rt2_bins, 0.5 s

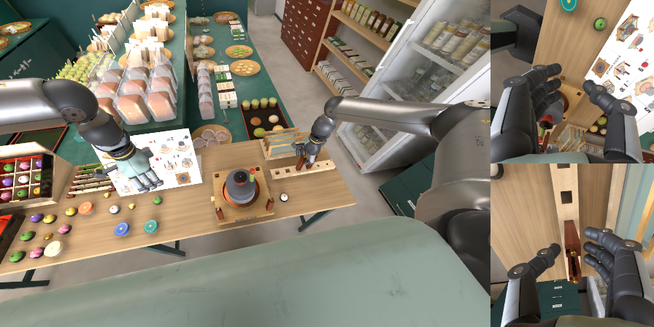R 535 -394 140, 8 0 -100, 100 0 8, 33, tips 0 -26 145, 23 25 146, 0 24 147, -23 24 147. L 447 250 307, -1 0 -100, 94 34 -1, 31, tips 0 25 145, 23 -24 146, 0 -24 146, -23 -23 146. Base. Camera 125 -14 804, 54 -11 -83, -19 -98 0

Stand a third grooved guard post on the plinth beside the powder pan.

0 127 128 123 128 128 128 247 128 133 127 128 125 127 128 124 128 128 124 127 128 128 128 128 128 128 191 128 128 128 128 128 128 128 128 128 128 128 128 128 128 128
